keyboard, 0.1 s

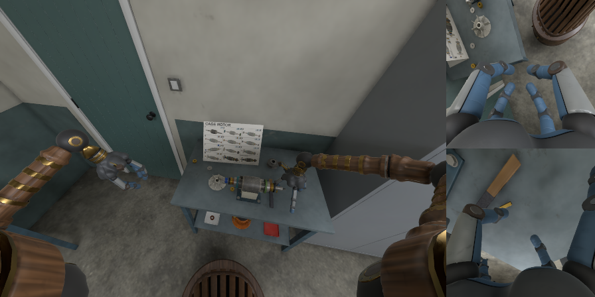R 404 851 460, 0 100 -2, 99 0 -17, 76, tips 0 -48 179, 146 0 157, 0 48 178, -146 0 157. L -399 610 376, 42 91 0, 25 -12 -96, 43, tips 0 31 179, 31 0 179, 0 -31 179, -32 0 179. Base. Head 0 46. Camera 896, 0 72 69, 100 0 0

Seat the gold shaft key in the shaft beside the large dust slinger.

R> a2 f2 w1 x1
